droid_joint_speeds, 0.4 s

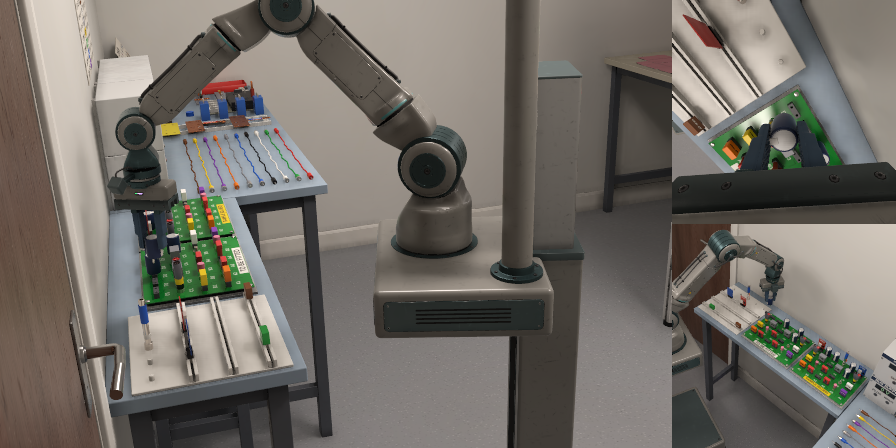R joints 11 37 20 95 -16 51 -66, 600 32 142, 0 0 -100, 99 -15 0, 28. Torso joints 574. Base. Camera 104 1454 725, 9 -93 -36, -100 -7 -6

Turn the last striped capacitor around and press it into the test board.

[0.29, 0.32, 0.13, -0.20, -0.27, -0.06, -1.03, 1.00, 0.000, 0.000, 0.000, 0.000]
